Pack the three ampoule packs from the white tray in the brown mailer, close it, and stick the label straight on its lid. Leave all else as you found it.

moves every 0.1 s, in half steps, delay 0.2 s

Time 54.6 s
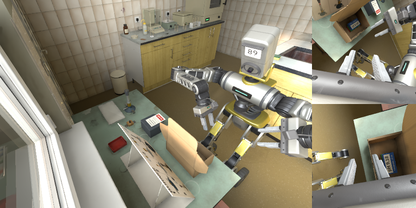C539 R561653386526590465419500441039e528621474 L589617341458571557528450582040e673604336

R497500501 L497500501 B500500506
hold
hold
hold
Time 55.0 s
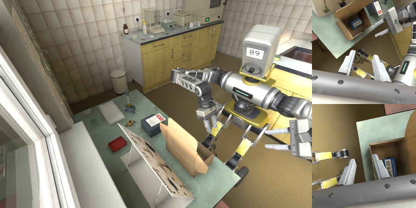C539 R563653383527590466422500438039e527622469 L593617339456571556525450583040e678604338

hold
R484496506 L484512502498484484500
R467490512 L467524505495468465500
R453488517500502500500 L457530510496458455500
R447486521 L455534509498452449500e438468512
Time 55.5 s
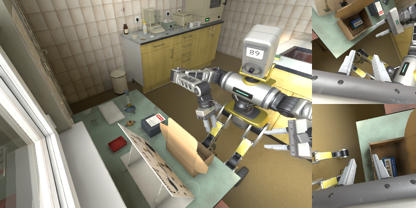C539 R561652384527590466422500438039e526622471 L591619339458575551513449585040e675601339

R439486524500502500500 L458534510504450445500e426472516
R432486525 L459530513511450446500e420476520
R429488528 L461526514518450449500e418494512
R427492532500502500500 L462524516523450451500e419506511
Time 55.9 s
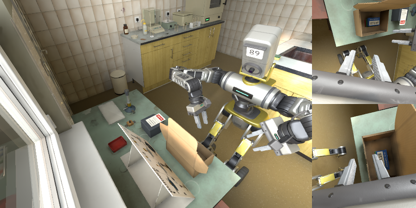C539 R550650388527590466421500439039e525622475 L582626341472587541469452582040e664595341

R426496531 L462522516526450455500
R426498531 L460518517532450457500
R427500532 L458516517538450462500
R426504531500502500500 L454514515543450466500
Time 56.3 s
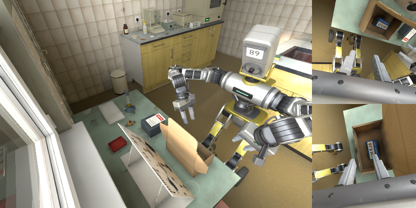C539 R532647396527590465420500440039e523623483 L572631345491586550421463549040e642597345

R426506529 L453510512545450472500e458554491
R426510529 L450510511548450475500
R430514526 L444510504551450483500
R433516523501502503500 L438508502553450488500
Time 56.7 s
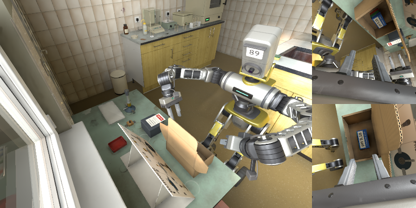C539 R515648403527590465420500440039e523625486 L562634349486568572403476504040e631608343

R440518518 L434506495554448495500
R449518513500502500500 L434504491554450502500
R459516508 L441504490544458504500
R469512506 L452504490533468504500
